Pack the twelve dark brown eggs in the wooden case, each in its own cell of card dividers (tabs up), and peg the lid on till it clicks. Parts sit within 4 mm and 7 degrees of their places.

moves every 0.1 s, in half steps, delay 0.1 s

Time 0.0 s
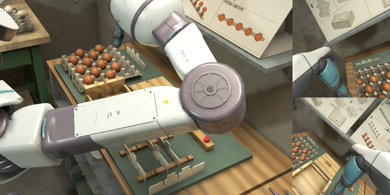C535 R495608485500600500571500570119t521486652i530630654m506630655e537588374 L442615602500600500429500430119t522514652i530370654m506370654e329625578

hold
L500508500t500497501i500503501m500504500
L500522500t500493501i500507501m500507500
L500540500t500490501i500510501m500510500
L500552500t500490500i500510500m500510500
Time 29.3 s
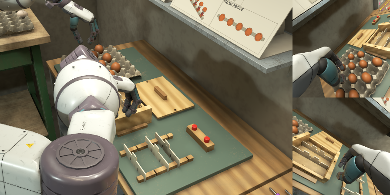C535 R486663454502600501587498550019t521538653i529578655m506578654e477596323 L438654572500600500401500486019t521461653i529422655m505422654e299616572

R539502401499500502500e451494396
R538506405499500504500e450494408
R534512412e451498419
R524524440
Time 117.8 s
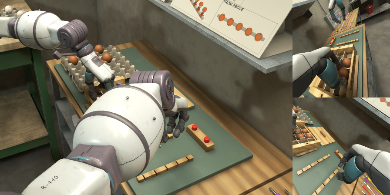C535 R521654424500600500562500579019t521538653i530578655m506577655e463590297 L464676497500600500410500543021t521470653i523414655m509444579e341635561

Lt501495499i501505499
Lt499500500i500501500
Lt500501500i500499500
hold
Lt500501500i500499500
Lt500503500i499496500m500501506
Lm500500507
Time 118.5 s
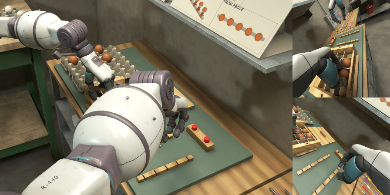C535 R521654424500600500562500579019t521538653i530578655m506577655e463590297 L464675497500600500410500543022t521472653i522413655m509444579e341635561

Lm500500507
Lm500500507
Lm500500503
L500484500m500500503
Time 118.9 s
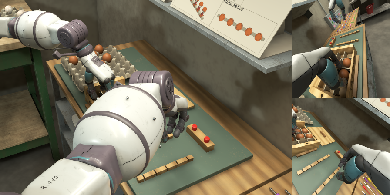C535 R521654424500600500562500579019t521538653i530578655m506577655e463590297 L464675497500600500410500543026t521474653i522410655m509445589e341635561

L499456502m500500503
L497440518500492500500e496466514
L494444546500480500500m500500502
L491462574500470500500i500501500
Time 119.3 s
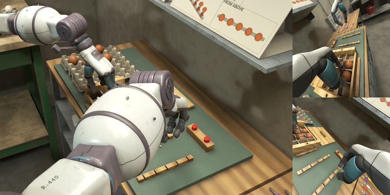C535 R521654424500600500562500579019t521538653i530578655m506577655e463590297 L464667499501600500408500539026t521474653i522410655m509445592e340629563

L489484588498466499500
L488498592498464499500
L488502592499464502500
L488502592502464501500e461488512
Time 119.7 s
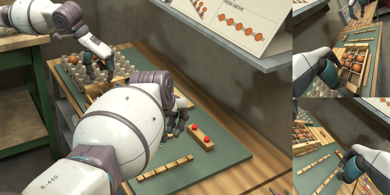C535 R521654424500600500562500579019t521538653i530578655m506577655e463590297 L461663518501600499401501515026t521474653i522410655m509446592e330628566

L490500591502464501500e466486512
L488500590500464500500e466490510
L488500590500464500500e471492507
L488502592502462501500
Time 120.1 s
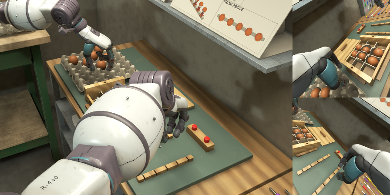C535 R521654424500600500562500579019t521538653i530578655m506577655e463590297 L459663537500600499401500488026t521474653i522410655m509446592e323625568

L490500591502462501500
L489502588502464501500
L489502586502466501500
L491510572502472501500
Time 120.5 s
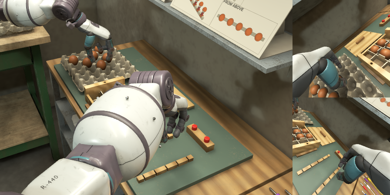C535 R521654424500600500562500579019t521538653i530578655m506577655e463590297 L456664556500600499407500462026t521474653i522410655m509446592e319625569

L495522550502480501500e491500502
L497528526502488501500
L499520510
L500508500
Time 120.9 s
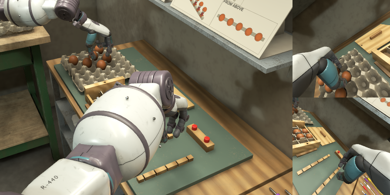C535 R521654424500600500562500579019t521538653i530578655m506577655e463590297 L455668565500600500413500450026t521474653i522410655m509446592e318626569

L501504498
hold
hold
hold
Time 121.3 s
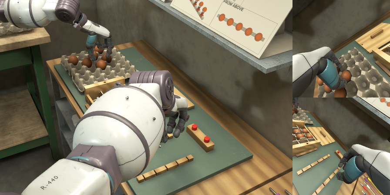C535 R521654424500600500562500579019t521538653i530578655m506577655e463590297 L455669565500600500413500451026t521474653i522410655m509446592e318626569

hold
L500518500t501502500i500498500
L499534498
L499540498
L500532500
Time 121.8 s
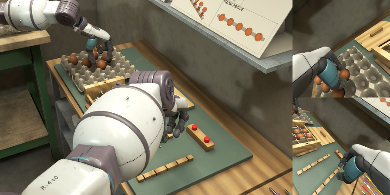C535 R521654424500600500562500579019t521538653i530578655m506577655e463590297 L455674565500600500413500451028t522476653i522408655m509445593e318628568

L500520500
hold
hold
hold
Lt500498500i500503500
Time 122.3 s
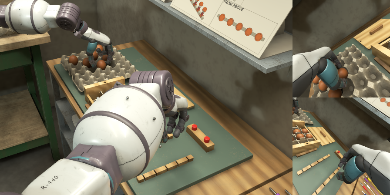C535 R521654424500600500562500579019t521538653i530578655m506577655e463590297 L455676565500600500413500451029t522476653i522408655m509445593e318629568

Lt500495500i501506500
Lt500495500
Lt499495500i500506500
Lt500496500i500501500
Lt500499500i500503500
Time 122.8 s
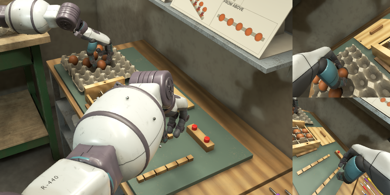C535 R521654424500600500562500579019t521538653i530578655m506577655e463590297 L455676565500600500413500451021t521471653i522413655m509445593e318629568

Lt500496499i501507498m500500499
Lt500492498i501511497m500501496
Lt501490498i502512497
Lm500500496
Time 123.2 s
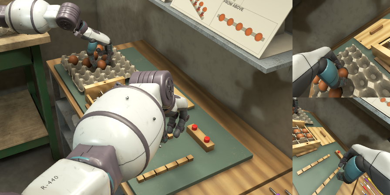C535 R521654424500600500562500579019t521538653i530578655m506577655e463590297 L455676565500600500413500451020t521470653i523415654m509446590e318629568

Lm500500496
Lt501490498m500500496
Lm500500496
L500496500
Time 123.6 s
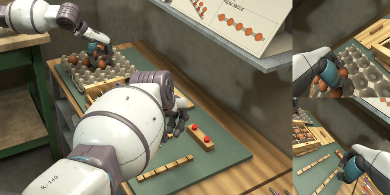C535 R521654424500600500562500579019t521538653i530578655m506577655e463590297 L455676565500600500413500451019t522470653i523415654m509446585e318629568

L500470500m500500496
L501440496e504474507
L512424478e517470507
L525428455i501510498m500499498e537478502
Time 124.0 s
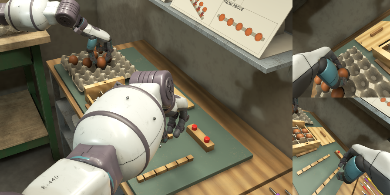C535 R521654424500600500562500579019t521538653i530578655m506577655e463590297 L455669565500600500413500451019t522470653i523415654m509446581e319625569

L540456430e555494494
L550482414500500500500e566506487
L554498405e574512480
L554498405e577512477
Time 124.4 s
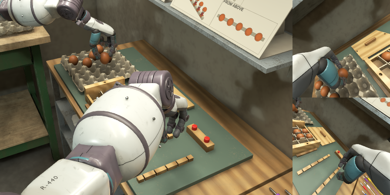C535 R521654424500600500562500579019t521538653i530578655m506577655e463590297 L464661549500600500413500451020t522470653i523415654m509445579e333626566

L552500406e578512473
L552500406e579510469
L553498404e579506467
L553500404
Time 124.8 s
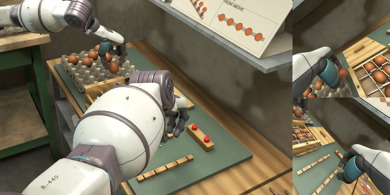C535 R521653424500600500562500579019t521538653i530578655m506577655e463590297 L475661529500600500413500451020t522470653i523415654m509445579e349628560

L554500405
L554498405
L553500404e579502453
L552500406e577498450
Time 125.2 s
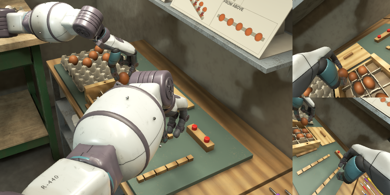C535 R521654424500600500562500579019t521538653i530578655m506577655e463590297 L487661509500600500413500451020t522470653i523415654m509445579e366629550

L552500408e574500447
L548504413e566502447
L534516437e546508461
L520526464e523514475
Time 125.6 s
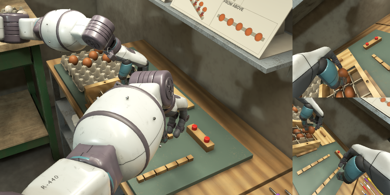C535 R521654424500600500562500579019t521538653i530578655m506577655e463590297 L497661491500600500413500451020t522470653i523415654m509445579e380630540

L508526486e505514489
L503512497
L498506499
L498504499
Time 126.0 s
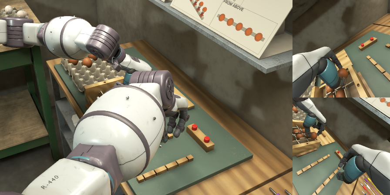C535 R521653424500600500562500579019t521538653i530578655m506577655e463590297 L499665488500600500413500451020t522470653i523415654m509445579e381631538

L500502500
hold
hold
hold
L501514498
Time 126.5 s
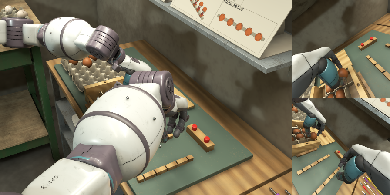C535 R521654424500600500562500579019t521538653i530578655m506577655e463590297 L499666488500600500413500451020t522470653i523415654m509445579e381632538

L501526498498498499500
L501534498
L502532501500500500500
L502532501
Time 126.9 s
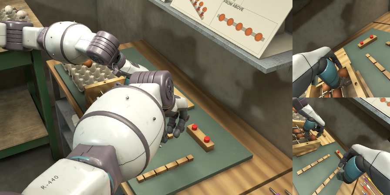C535 R521654424500600500562500579019t521538653i530578655m506577655e463590297 L499672487500600499413500450020t522470653i523415654m509445579e380635537

L500530500
L500518500
L500506500
hold
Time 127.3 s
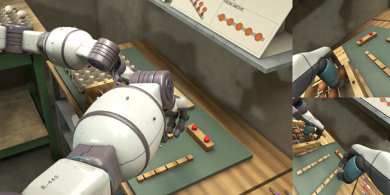C535 R521654424500600500562500579019t521538653i530578655m506577655e463590297 L499676487500600500413500450020t522470653i523415654m509445579e379637537

hold
Lt501495499i500505499
Lt500501500i500501500
Li500499500
hold
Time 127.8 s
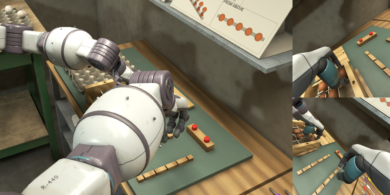C535 R521654424500600500562500579019t521538653i530578655m506577655e463590297 L499676487500600500413500450022t522472653i523414655m509445579e379637537

Lt500501500i500499500
Lt500502500i500497500m500501506
Lm500500507
Lm500500507
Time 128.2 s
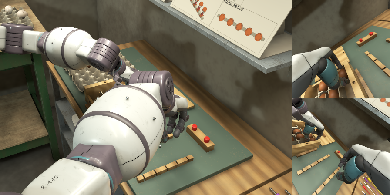C535 R521654424500600500562500579019t521538653i530578655m506577655e463590297 L499676487500600500413500450024t521473653i523412655m509446584e379637537

L500484500i499499500m500500507e505486505
L500456500m500500506e509472506
L488436513m500500503e497468518
L471438540m500500502e477472533
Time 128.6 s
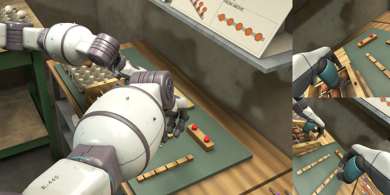C535 R521653424500600500562500579019t521538653i530578655m506577655e463590297 L498668488501600500413500450025t522473653i522411655m509446591e380633539

L453458566e452482549
L443480582e431490556
L435496586m500500501e421496555
L435502586e418498552
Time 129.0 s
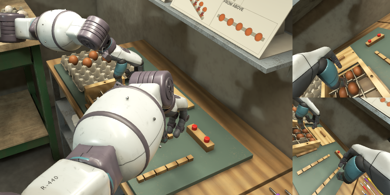C535 R521653424500600500562500579019t521538653i530578655m506577655e463590297 L487663504501600500413500450025t522473653i522411655m509446592e366630550

L437502587e416498550
L437500587e415494546
L437500587e414492541
L435500586e411490538
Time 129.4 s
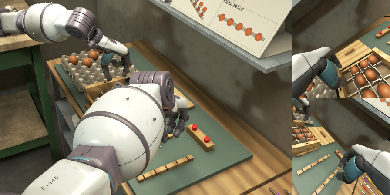C535 R521653424500600500562500579019t521538653i530578655m506577655e463590297 L474663522501600500413501450025t522473653i522411655m509446593e348629560

L435502586e412490534
L437500587e413486531
L437502587e412486526
L437500587e411484524
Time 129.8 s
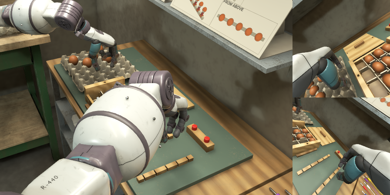C535 R521654424500600500562500579019t521538653i530578655m506577655e463590297 L460663540500600500413500450025t522473653i522411655m509446593e329627566

L437500587500502500500e414482520
L437502587e415482517
L437502587e418482511
L438502583e423480508
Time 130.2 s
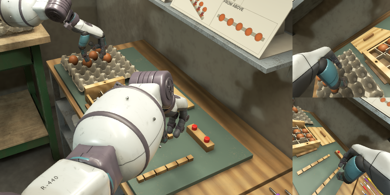C535 R521653424500600500562500579019t521538653i530578655m506577655e463590297 L447663558501600500413500451025t522473653i522411655m509446593e311623570

L448510569
L467524547
L483526524
L495518509
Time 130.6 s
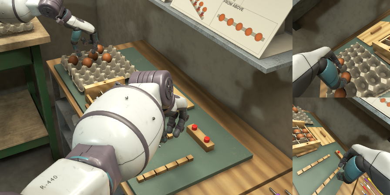C535 R521653424500600500562500579019t521538653i530578655m506577655e463590297 L439667569501600500413500451025t522473653i522411655m509446593e301622570

L499510502
hold
L501502498
hold
L500502500
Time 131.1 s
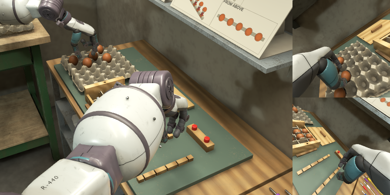C535 R521654424500600500562500579019t521538653i530578655m506577655e463590297 L439668569500600500413500451025t522473653i522411655m509446593e301623570

hold
hold
hold
L499516502t500502500i500498500
L499532502499500502500
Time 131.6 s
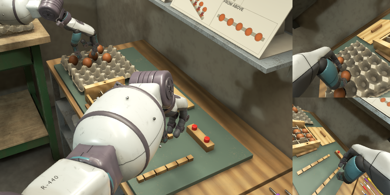C535 R521654424500600500562500579019t521538653i530578655m506577655e463590297 L439669569501600500413500451025t522473653i522411655m509446593e301623570

L499540502t500502500
L500534500
L500522500
hold
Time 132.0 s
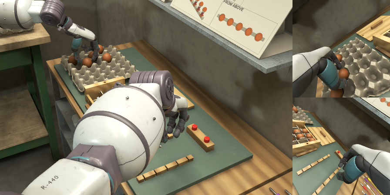C535 R521654424500600500562500579019t521538653i530578655m506577655e463590297 L438676570499600499413499451028t521475653i522409655m509446593e301626569

hold
hold
Lt500498500i500501500
Lt500495500i500505500
Lt500495500
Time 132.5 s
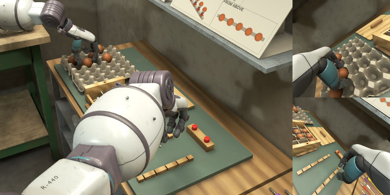C535 R521654424500600500562500579019t521538653i530578655m506577655e463590297 L439676570500600500413499451025t521473653i522410655m509446593e301626569

Lt500496500i501505500
Lt500496500i500501500
Lt500501500i500501500
Lt500497499i500505499m500500499
Lt500493498i501509498m500501496
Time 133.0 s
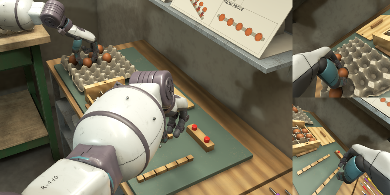C535 R521654424500600500562500579019t521538653i530578655m506577655e463590297 L439676570500600500413499451021t521471653i522412655m509446593e301626569

Lt501490498i502511498
Lm500500496
Li501510498m500500496
Lm500500496
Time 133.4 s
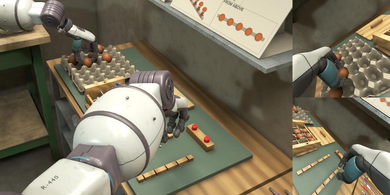C535 R521654424500600500562500579019t521538653i530578655m506577655e463590297 L439676570500600500413499451019t522469653i523414655m509446588e301626569

Lm500500496
L499494498
L498470499m500500496
L501442496e504474507
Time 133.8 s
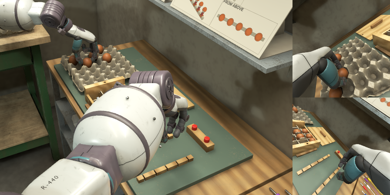C535 R521654424500600500562500579019t521538653i530578655m506577655e463590297 L438676569500600500413499451019t522470653i522414654m509446583e301625570

L511424476
L519428451m500499498
L531456423
L537484407
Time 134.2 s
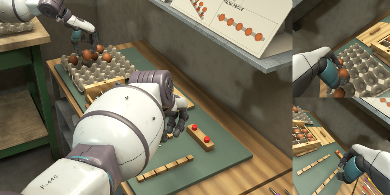C535 R521653424500600500562500579019t521538653i530578655m506577655e463590297 L441661563500600500413500451019t522470653i522415654m509446580e307622570

L540500397m500499499e569516491
L541500399e571514490
L540500397e576516487
L540500397e579520482
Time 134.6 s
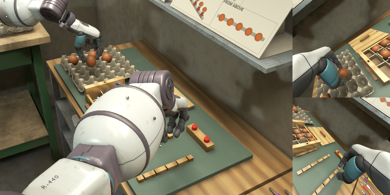C535 R521654424500600500562500579019t521538653i530578655m506577655e463590297 L450661542500600500413500451020t522470653i522415654m509445579e322625568

L540500397e582518479
L542500397e583516475
L540500397500500500500e586516471
L540498397e587514468
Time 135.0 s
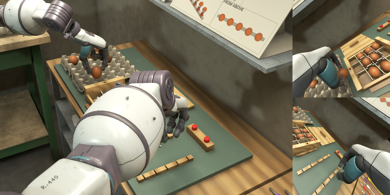C535 R521654424500600500562500579019t521538653i530578655m506577655e463590297 L458661520500600499413499451020t522470653i522415654m509445579e339629563

L540500397e589514462
L541498399e588512457
L540500397e587512453
L540500399e589512447
